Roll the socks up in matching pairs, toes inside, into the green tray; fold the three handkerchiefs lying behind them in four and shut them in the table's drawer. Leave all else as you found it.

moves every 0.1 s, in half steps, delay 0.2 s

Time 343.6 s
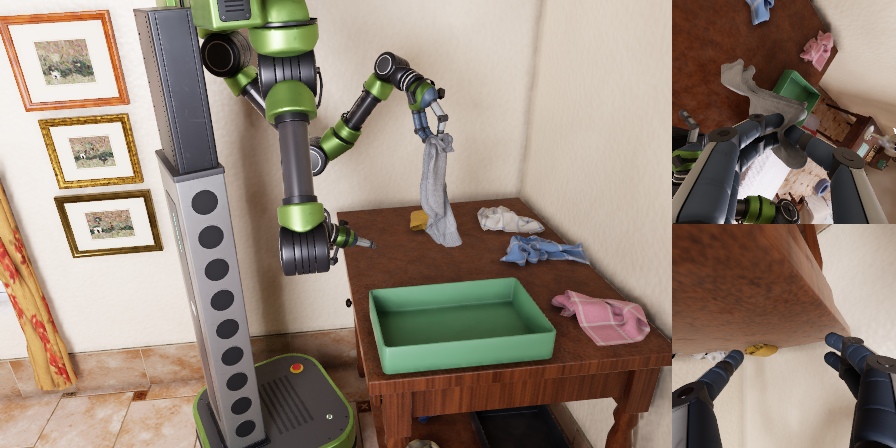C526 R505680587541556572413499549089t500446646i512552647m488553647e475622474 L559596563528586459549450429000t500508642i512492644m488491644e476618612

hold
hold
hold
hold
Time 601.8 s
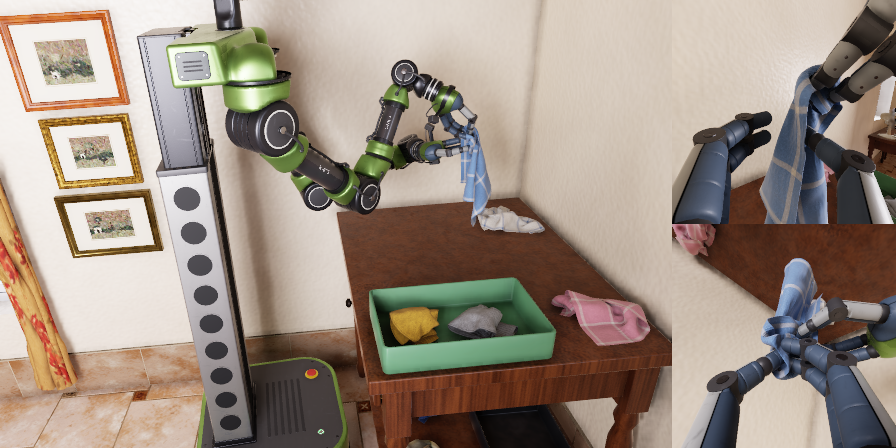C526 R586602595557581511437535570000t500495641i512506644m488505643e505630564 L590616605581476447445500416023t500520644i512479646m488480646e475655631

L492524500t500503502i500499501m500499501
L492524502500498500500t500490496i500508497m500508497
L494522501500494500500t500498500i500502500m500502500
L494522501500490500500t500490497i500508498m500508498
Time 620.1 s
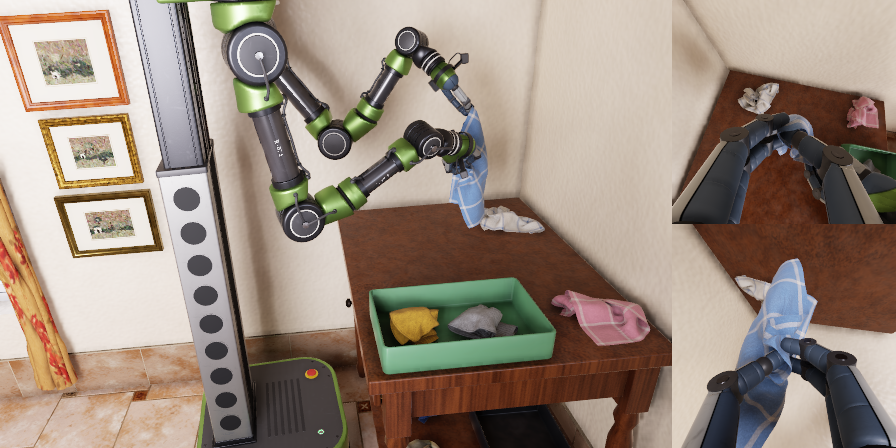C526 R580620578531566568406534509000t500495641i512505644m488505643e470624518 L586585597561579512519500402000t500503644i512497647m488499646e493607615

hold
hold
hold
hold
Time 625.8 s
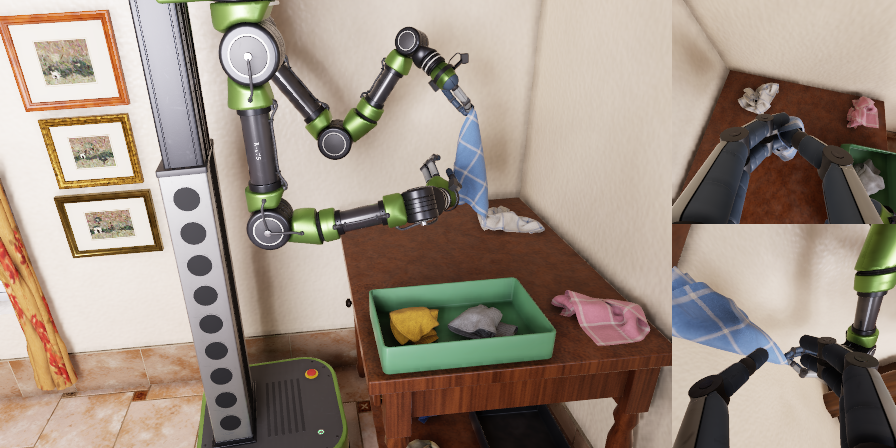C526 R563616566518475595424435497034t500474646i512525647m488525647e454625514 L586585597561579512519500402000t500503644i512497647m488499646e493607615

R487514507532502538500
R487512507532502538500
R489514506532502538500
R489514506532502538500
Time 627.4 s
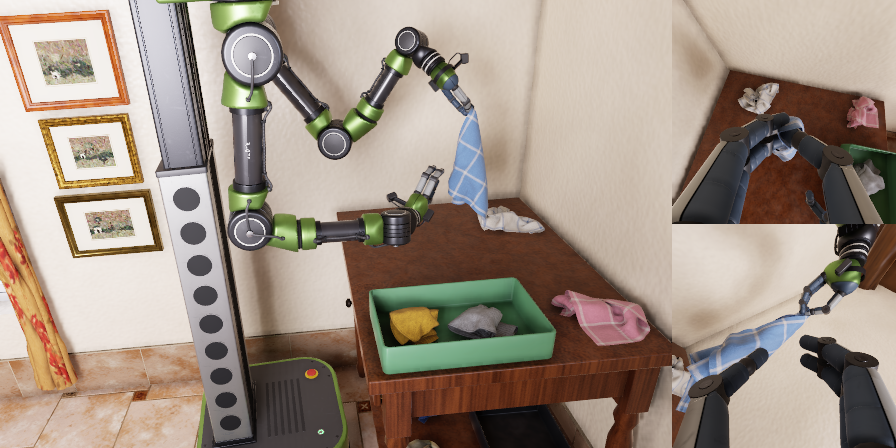C526 R560624569557452567495417444034t500474646i512525647m488525647e442624512 L586585597561579512519500402000t500503644i512497647m488499646e493607615

R495516505525498544500
R495518505525498544500
R495518505525498544500
R495518505525498544500
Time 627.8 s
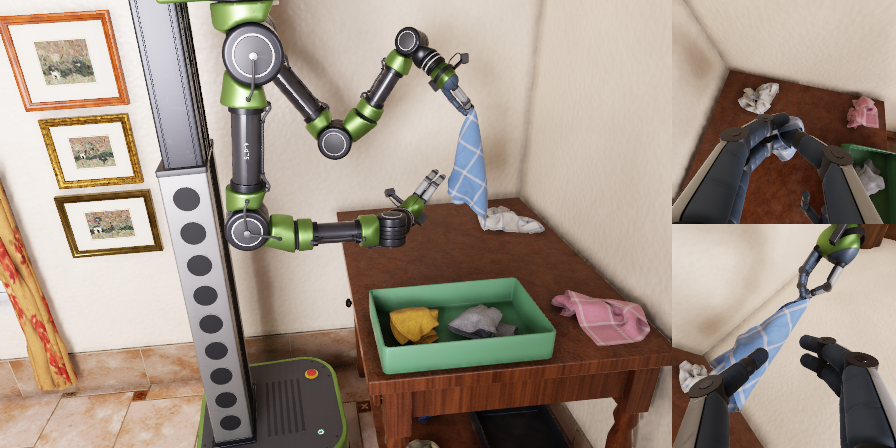C526 R559627569567457561514427433034t500474646i512525647m488525647e441624511 L586585597561579512519500402000t500503644i512497647m488499646e493607615

R495520505525498544500
R495520505525496544500
R497520505525496544500
R497520505523496544500
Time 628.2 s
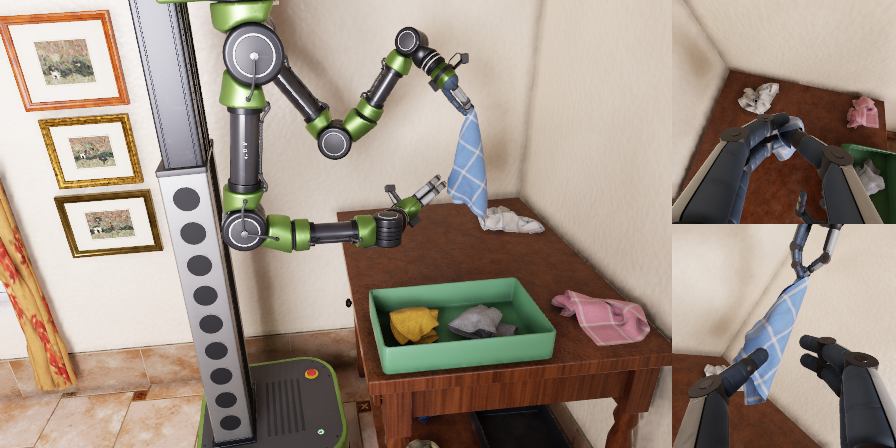C526 R559631570575466556530442424034t500474646i512525647m488525647e439623511 L586585597561579512519500402000t500503644i512497647m488499646e493607615

R497520505523496544500
R495520505523496544500
R495522505523496544500
R497522505523496544500
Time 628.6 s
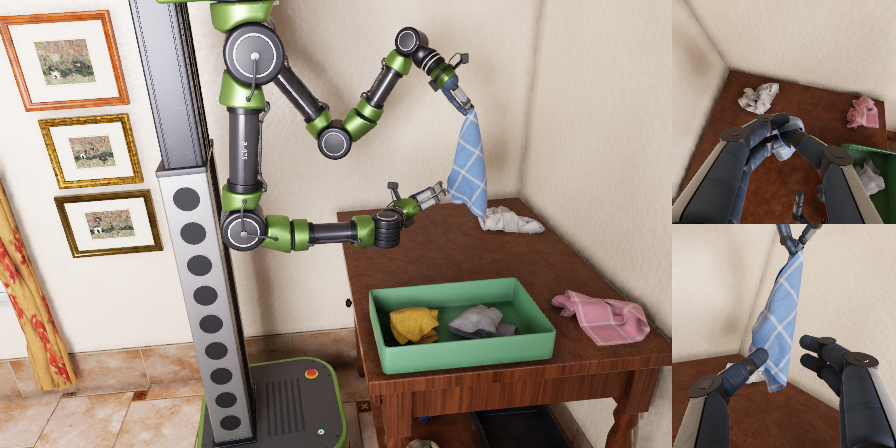C526 R559634571581478554544461419034t500474646i512525647m488525647e438623510 L586585597561579512519500402000t500503644i512497647m488499646e493607615

R497522505523494542500
R499520504521494541500
R498518502520494537500
R498516502515496532500
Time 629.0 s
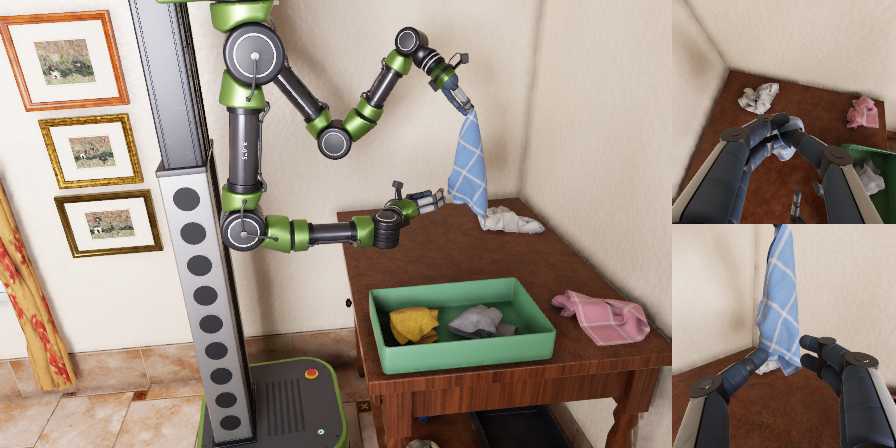C526 R559638571584490554552483416034t500474646i512525647m488525647e438623510 L586585597561579512519500402000t500503644i512497647m488499646e493607615

R496510501511498522500
hold
R498500500
hold
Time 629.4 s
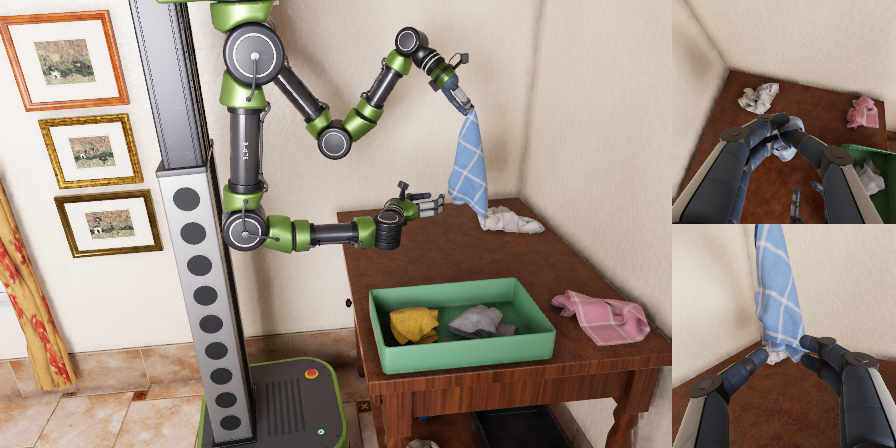C526 R559641572583500555555499417034t500474646i512525647m488525647e439623511 L586585597561579512519500402000t500503644i512497647m488499646e493607615

hold
hold
R498500500
hold
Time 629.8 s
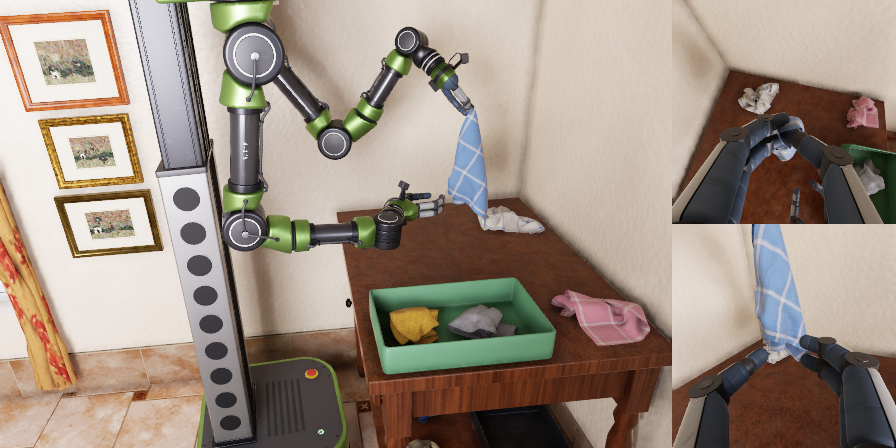C526 R559641572583500555555500417034t500474646i512525647m488525647e439623511 L586585597561579512519500402000t500503644i512497647m488499646e493607615

hold
hold
hold
hold
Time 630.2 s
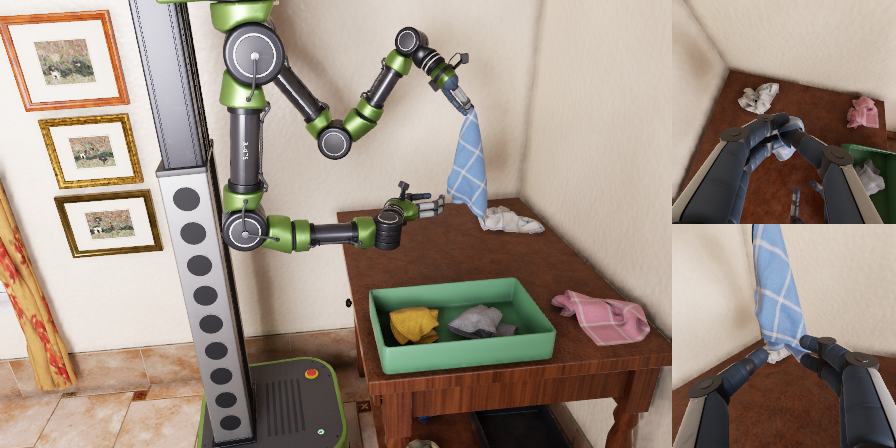C526 R559641572583500555555500417034t500474646i512525647m488525647e439623511 L586585597561579512519500402000t500503644i512497647m488499646e493607615

R498496502 L498498498498496498500
R501494504502502498500 L500498498496492499500
R501492506502504498500 L501498496492488500500
R502490508501508496500 L503498495491486498500
R502488510501510496500 L505498493489482498500
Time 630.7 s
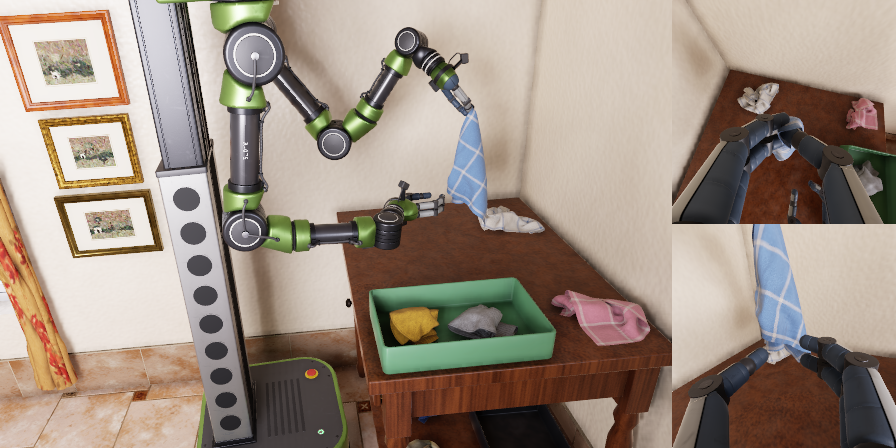C526 R559641572583500555555500417034t500474646i512525647m488525647e439623510 L586585597561579512521499402000t500503644i512497647m488499646e493607615

R502486512501510496500 L505500493487478497500
R503484514503512495500 L506498491485476497500
R503484514503512495500 L506500491485476497500
R505484515503512495500 L508498490485476497500
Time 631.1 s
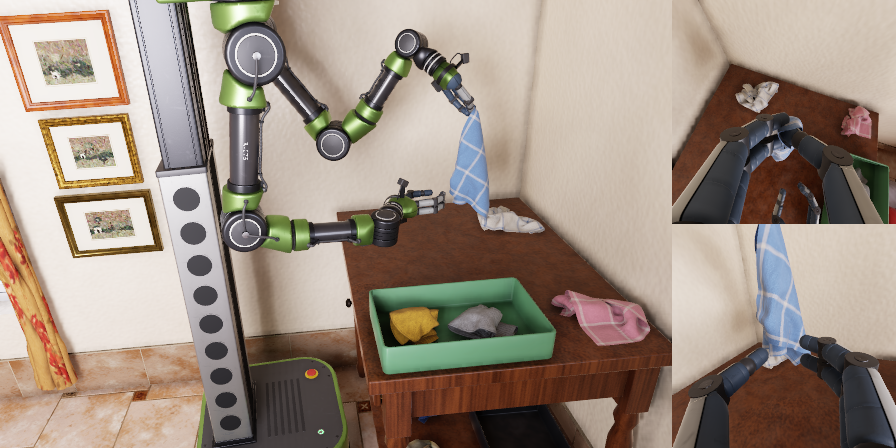C526 R560639573586498551551500414034t500474646i512525647m488525647e439623510 L587585596560579513530493405000t500503644i512497647m488499646e492608614

R505484515501512494500 L508498490485474495500
R505484515501512494500 L509498492485474495500
R505484515501512494500 L506498491485474495500
R505482515503512495500 L506498491485474497500
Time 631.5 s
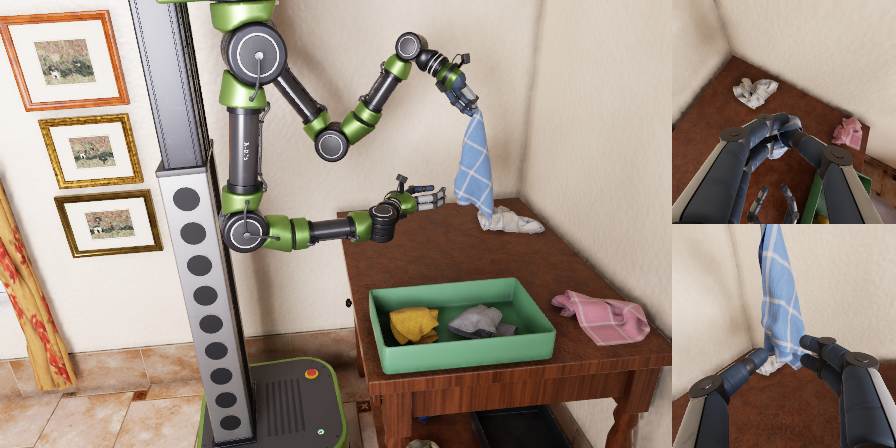C526 R561637575589495545545499411034t500474646i512525647m488525647e439623508 L589585594560579515542485411000t500503644i512497647m488500646e492608613

R505482515503512495500 L506498491483474497500
R505482515503512495500 L506498491483474497500
R505482515503512493500 L508498490483474495500
R505482515501512494500 L506498491485474495500
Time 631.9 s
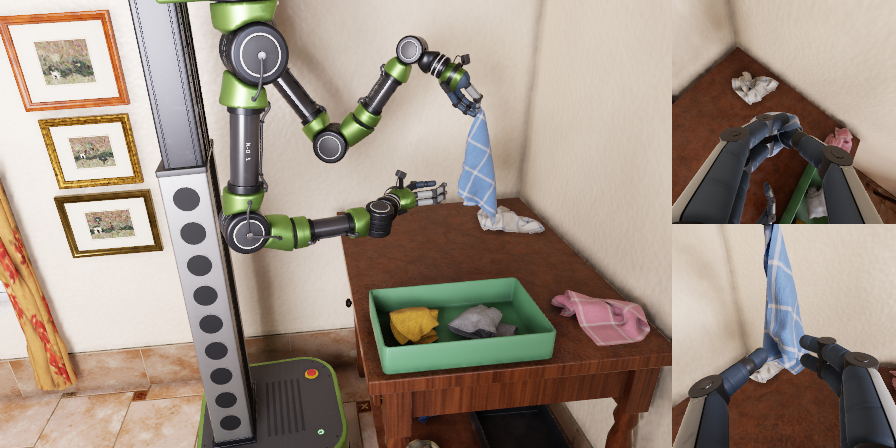C526 R562634578592492539539499408034t500474646i512525647m488525647e439623507 L590585593558579517554477419000t500503644i512497647m488500646e491609611

R505484515501512494500 L507498493485474495500
R505484515501512496500 L507498493485474495500
R505484515503512495500 L508498490485474497500
R505482515503512495500 L508498490485474497500
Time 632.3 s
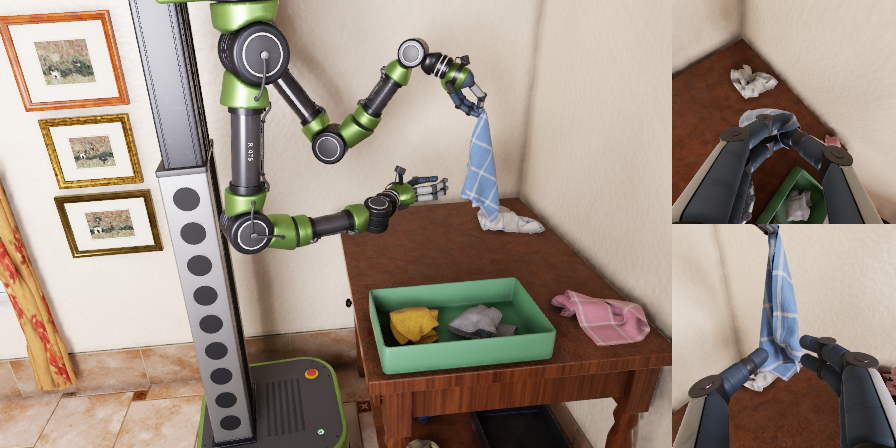C526 R564632580594489533533499406034t500474646i512525647m488525647e441623506 L591585592558580518564469430000t500503644i512497647m488500645e490609610

R505482515503512493500 L508498490485474497500
R505484513501512494500 L506498491485474495500
R503484514501512496500 L506498491485476497500
R502486512501512496500 L505498493487478497500
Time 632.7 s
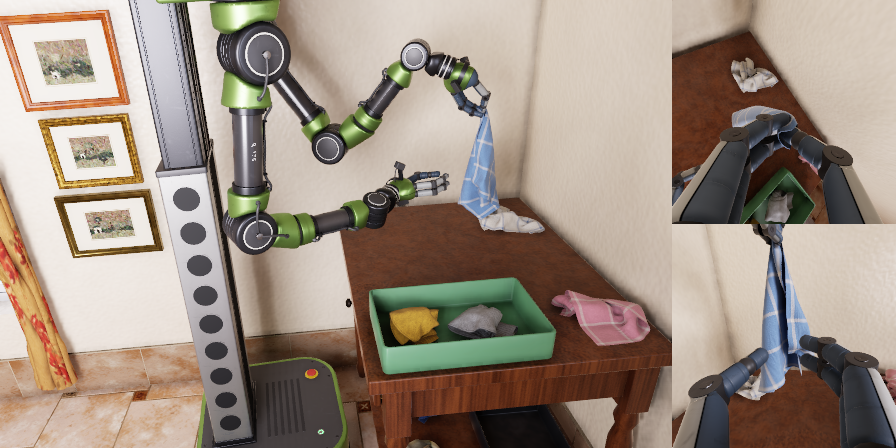C526 R565629582595486527527500404034t500474646i512525647m488525647e443624506 L593585590556580519573463442000t500503644i512497647m488500645e490608607

R502486512501510496500 L505498493487480497500
R502490510501508496500 L503498495489482496500
R502492508502506498500 L503498495491486498500
hold
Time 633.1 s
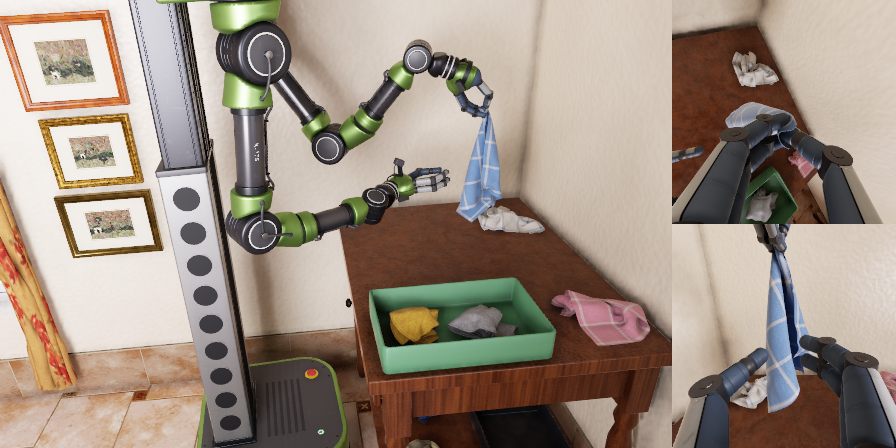C526 R566627583596483521521500402034t500474646i512525647m488525647e445624506 L594585589555581520578458454000t500503644i512497647m488500645e491608606

R499496504
hold
hold
hold
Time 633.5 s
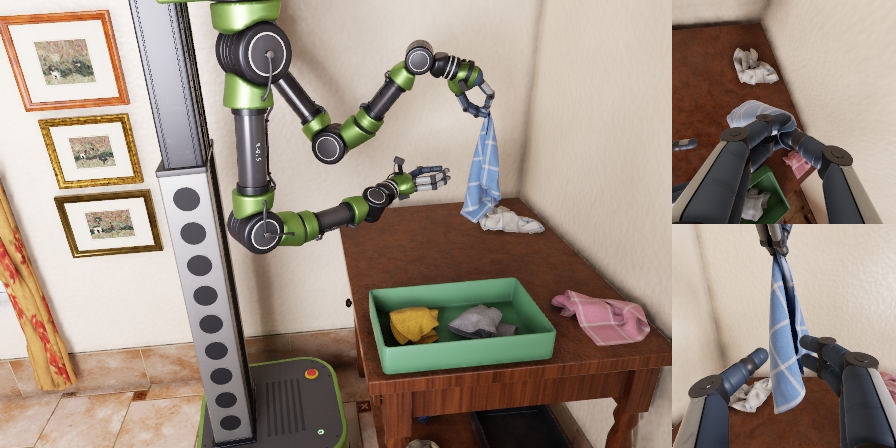C526 R566626584597482519519500402034t500474646i512525647m488525647e446624507 L595585588555581520580456459000t500503644i512497647m488500645e491607605

hold
hold
hold
L496498503
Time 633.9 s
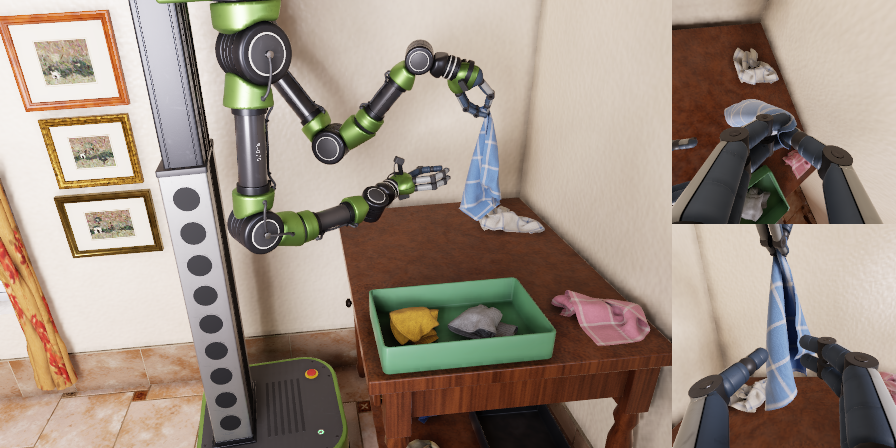C526 R566626584597482518519500402034t500474646i512525647m488525647e446624507 L595585588555581520580456459000t500503644i512497647m488500645e491607605

hold
hold
hold
hold
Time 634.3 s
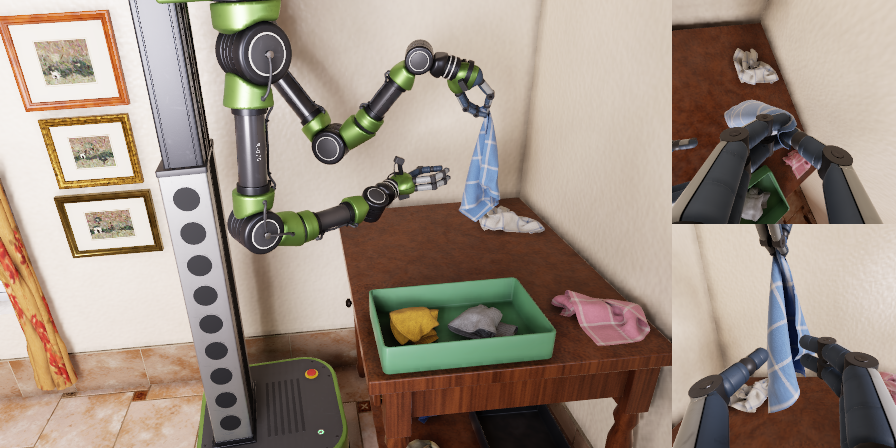C526 R566626584597482518519500402034t500474646i512525647m488525647e446624507 L595585589555581520580456459000t500503644i512497647m488500645e491607605

hold
hold
hold
hold
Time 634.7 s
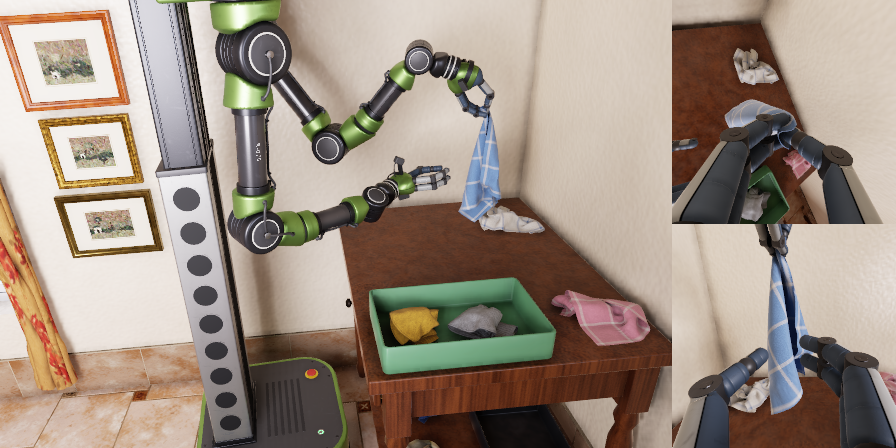C526 R566626584597482518519500402034t500474646i512525647m488525647e446624507 L595585589555581520580456459000t500503644i512497647m488500645e491607605

hold
hold
hold
hold
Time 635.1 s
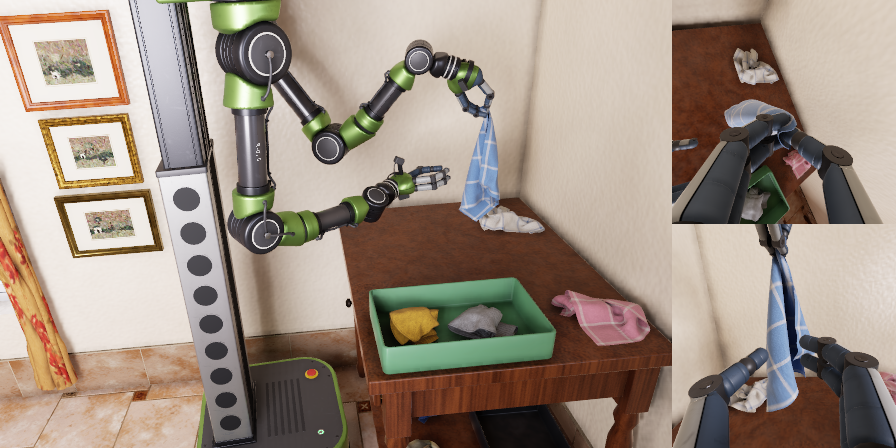C526 R566626584597482518519500402034t500474646i512525647m488525647e446624507 L595585589555581520580456459000t500503644i512497647m488500645e491607605

hold
hold
hold
hold
hold
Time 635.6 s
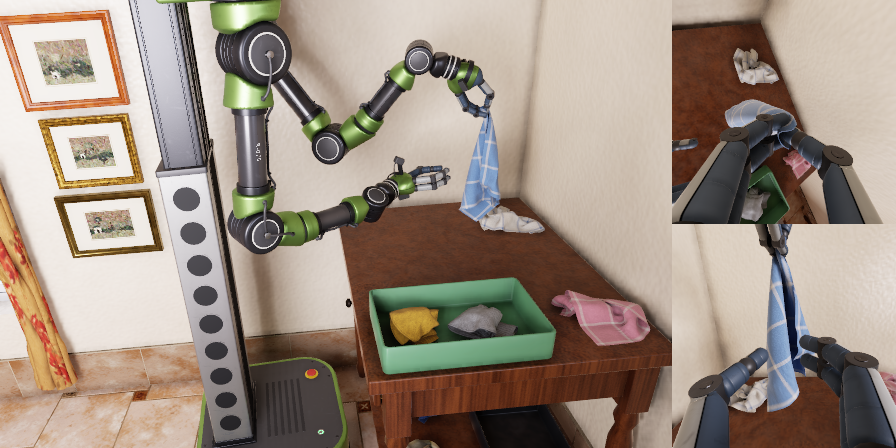C526 R566626584597482518519500402034t500474646i512525647m488525647e446624507 L595585589555581520580456459000t500503644i512497647m488500645e491607605

hold
hold
hold
R504494497500496498500
R509488494500492498500
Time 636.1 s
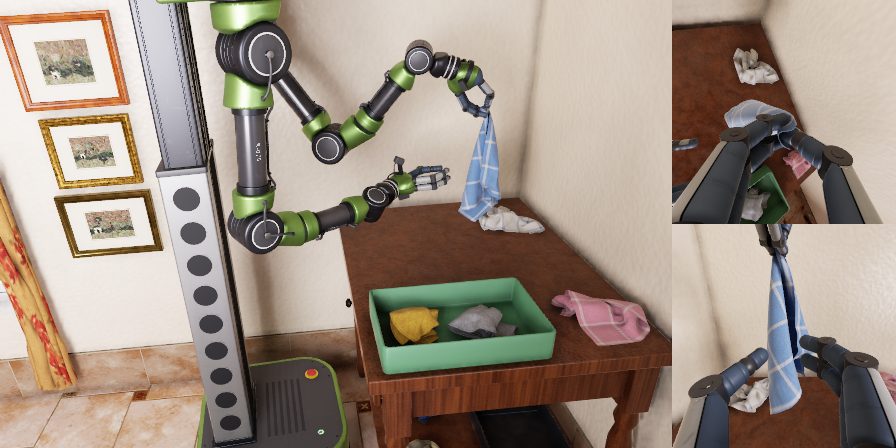C526 R566626584597482518519500402034t500474646i512525647m488525647e446624507 L595585589555581520580456459000t500503644i512497647m488500645e491607605

R518482488500484498500
R523478485500480498500
R527476482500476500500
R531474481500474500500
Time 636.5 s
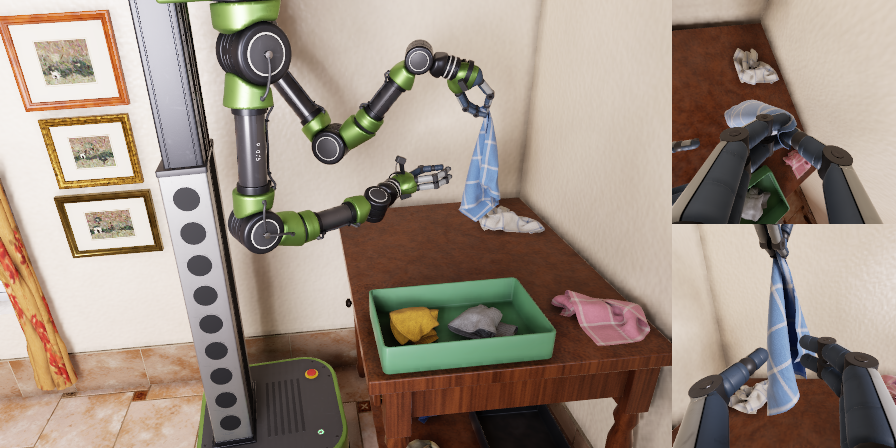C526 R568625583596482522522500402034t500474646i512525647m488525647e446624508 L595585589555581520580456459000t500503644i512497647m488500645e491607605

R532472479500472500500
R532472479502472498500
R532474479502472498500
R532472479502472498500
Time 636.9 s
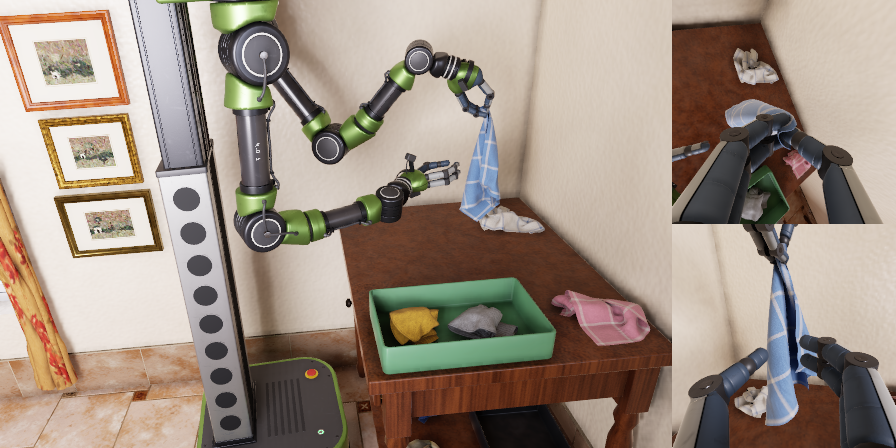C526 R572621581592481534535500406034t500474646i512525647m488525647e448625510 L595585589555581520580456459000t500503644i512497647m488500645e491607605

R532472479500472498500
R532470479500472498500
R532472479500472498500
R530472479500474498500
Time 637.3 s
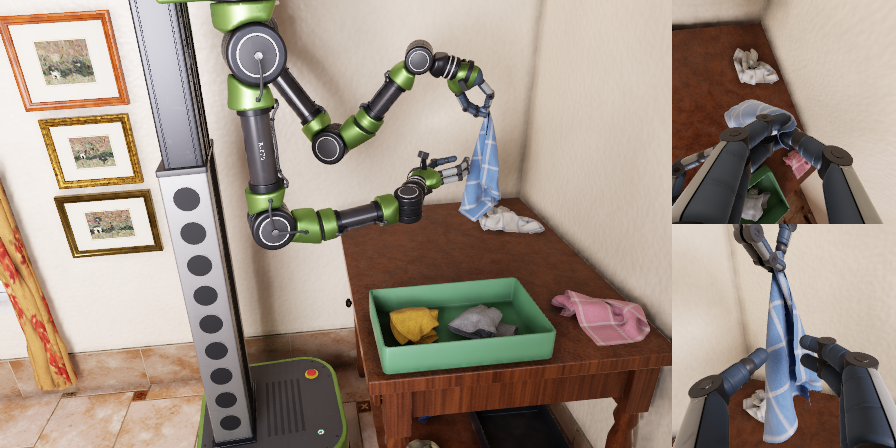C526 R577617578585480548549500413034t500474646i512525647m488525647e455625513 L595585589555581520580456459000t500503644i512497647m488500645e491607605

R527476482500476498500
R520480486500482500500
R512486491500488500500
hold
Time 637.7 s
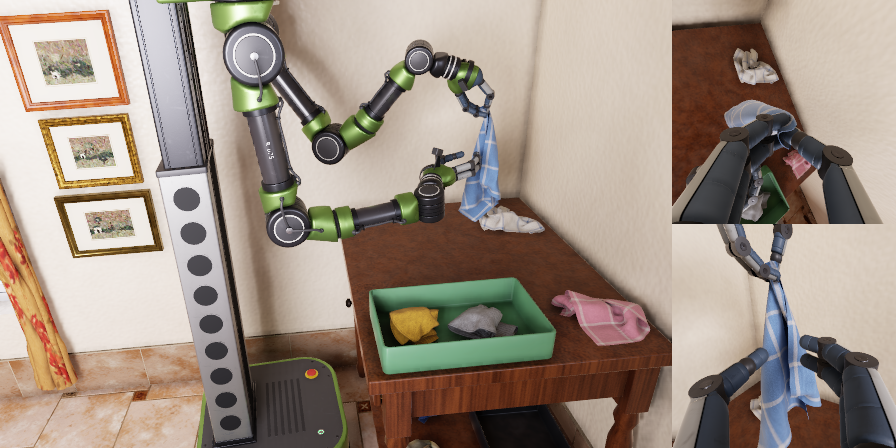C526 R582613575577479560561500421034t500474646i512525647m488525647e464624515 L595585589555581520580456459000t500503644i512497647m488500645e491607605

hold
hold
hold
hold
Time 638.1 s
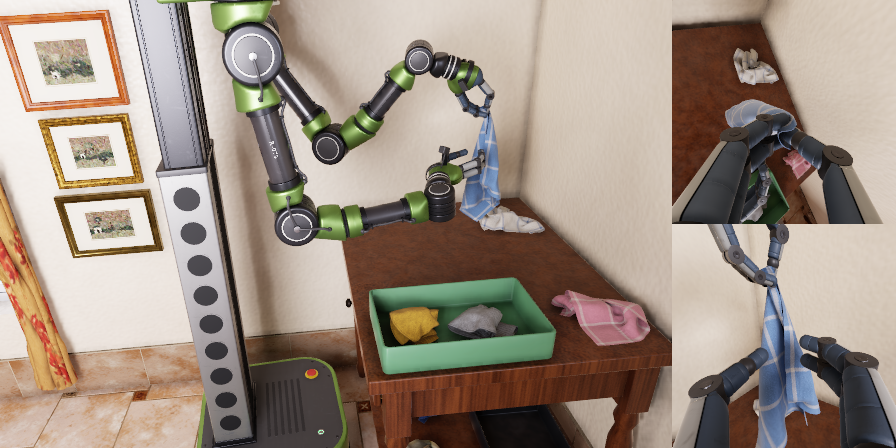C526 R584611574574479564565500424034t500474646i512525647m488525647e468624515 L595585589555581520580456459000t500503644i512497647m488500645e491607605

hold
R498498502
hold
hold
R498498502
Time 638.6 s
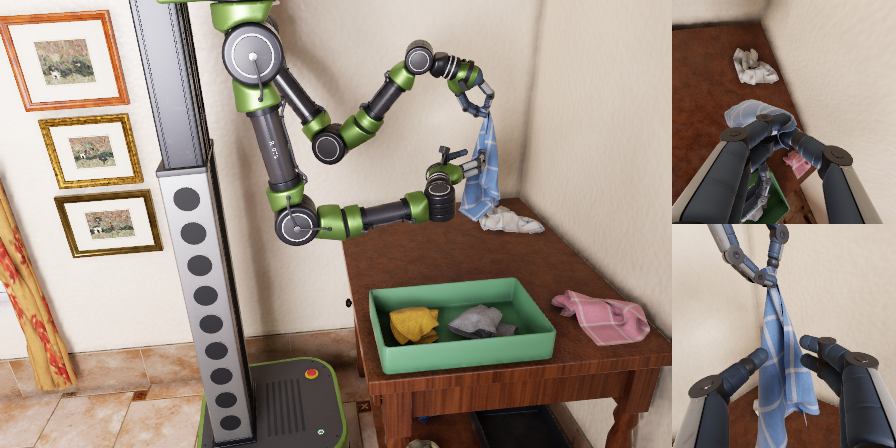C526 R584611574574479564565500424034t500474646i512525647m488525647e468624515 L595585589555581520580456459000t500503644i512497647m488500645e491607605

hold
Rt500494500i500506500m500506500
R497500505500502500500
R497504507500504500500
R496506509500506500500
R496508509500508500500
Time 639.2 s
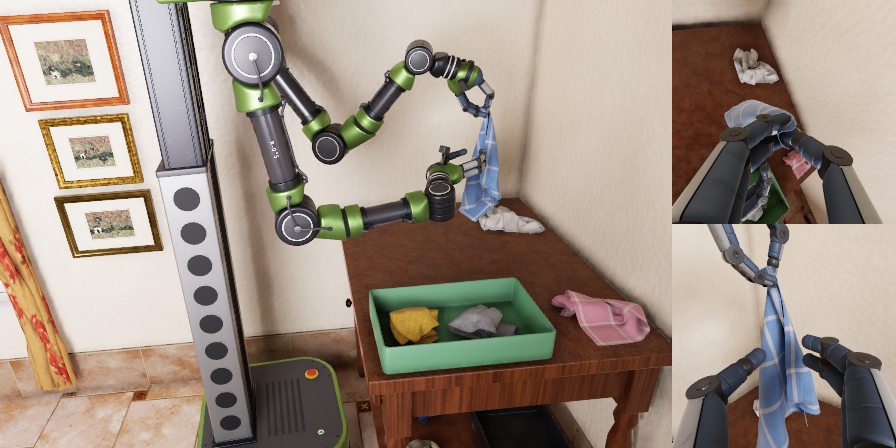C526 R584611574574479564565500424042t500470646i512529647m488529647e468624515 L595585589555581520580456459000t500503644i512497647m488500645e491607605

R496510511500512500500
R497510513500514500500
R499512515500514500500
R501510514500514498500
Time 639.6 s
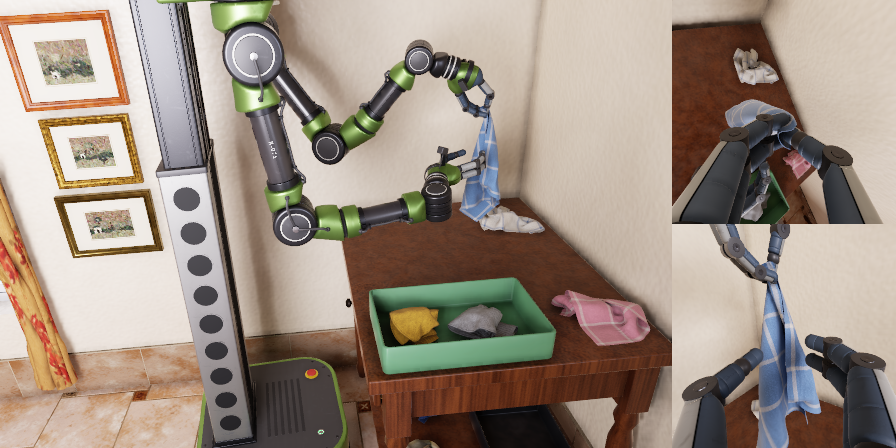C526 R584613575577479561562500421046t500468646i512531647m488531647e467624515 L595585589555581520580456459000t500503644i512497647m488500645e491607605

R501512514500514500500
R502512512500514500500
R502512512500514500500
R504510511500514500500
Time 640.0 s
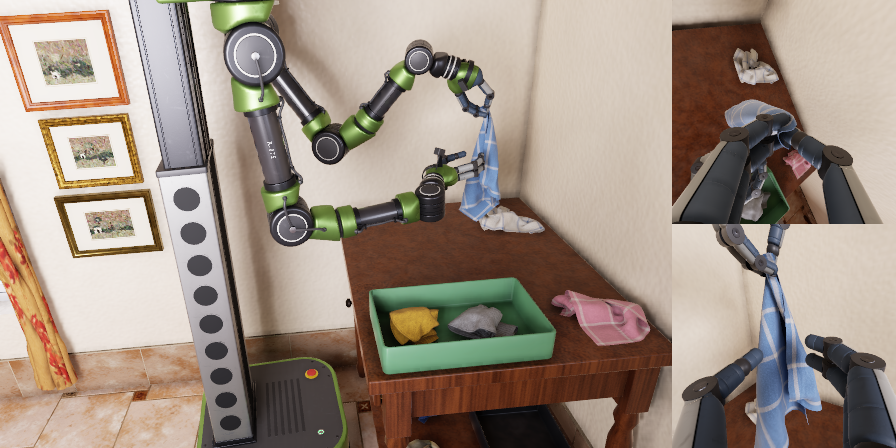C526 R585615577581479555556500417046t500468646i512531647m488531647e464624515 L595585589555581520580456459000t500503644i512497647m488500645e491607605

R506510511500516500500
R508510511500516500500
R508510509500516500500
R512510508500512500500
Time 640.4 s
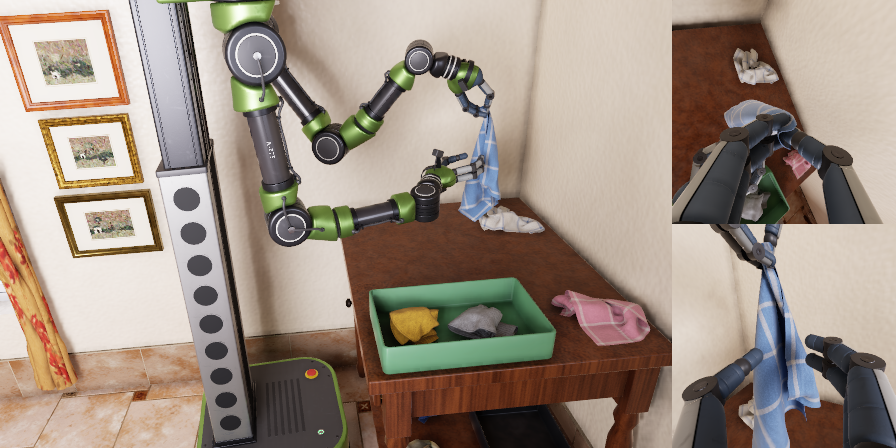C526 R586616579585479548549500413046t500468646i512531647m488531647e463625516 L595585589555581520580456459000t500503644i512497647m488500645e491607605

R516510507500508500500
R524508507
R530508508
R536506507
